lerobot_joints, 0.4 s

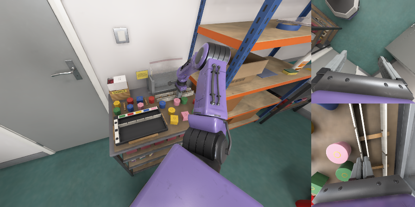R joints 149 48 -38 80 0 -54 90, 358 -669 804, 0 0 -100, 84 -54 0, 8. L joints 165 -14 -38 98 49 -94 -12, 429 402 1100, 0 0 -100, 0 100 0, 94. Torso joints 663. Base. Head -50 47. Camera 101 -62 1380, 44 -53 -73, -77 -64 0
{"right_j1.pos": 148.9, "right_j2.pos": 47.7, "right_j3.pos": -37.6, "right_j4.pos": 80.3, "right_j5.pos": -0.4, "right_j6.pos": -54.5, "right_j7.pos": 90.0, "right_grip.pos": 9, "left_j1.pos": 164.8, "left_j2.pos": -13.7, "left_j3.pos": -38.3, "left_j4.pos": 98.4, "left_j5.pos": 48.5, "left_j6.pos": -93.8, "left_j7.pos": -12.0, "left_grip.pos": 100, "t1.pos": 663.1, "forward.pos": 0.0, "left.pos": 0.0, "turn_left.pos": 0.0, "pan.pos": -50.5, "tilt.pos": 46.5}

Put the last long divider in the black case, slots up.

{"right_j1.pos": 149.4, "right_j2.pos": 47.3, "right_j3.pos": -37.8, "right_j4.pos": 80.5, "right_j5.pos": -0.2, "right_j6.pos": -54.9, "right_j7.pos": 90.2, "right_grip.pos": 0, "left_j1.pos": 164.8, "left_j2.pos": -13.7, "left_j3.pos": -38.3, "left_j4.pos": 98.4, "left_j5.pos": 48.5, "left_j6.pos": -93.7, "left_j7.pos": -12.0, "left_grip.pos": 100, "t1.pos": 663.2, "forward.pos": 0.0, "left.pos": 0.0, "turn_left.pos": 0.0, "pan.pos": -50.5, "tilt.pos": 46.5}
